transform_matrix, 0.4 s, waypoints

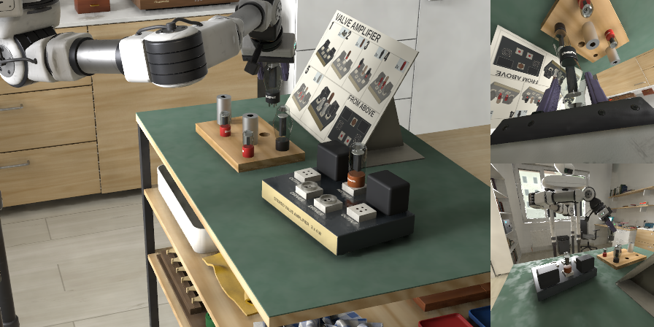R 758 135 217, 27 54 -80, -90 44 -1, 45. Base. Camera 262 -1538 773, 23 89 -41, 97 -25 0
matrix: -0.346 -0.899 0.270 0.758 -0.720 0.438 0.538 0.135 -0.602 -0.008 -0.798 0.217; gripper: 0.045
base: 0.000 0.000 0.000

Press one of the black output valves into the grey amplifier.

matrix: -0.493 -0.784 0.378 0.772 -0.629 0.621 0.468 -0.016 -0.601 -0.007 -0.799 0.228; gripper: 0.035
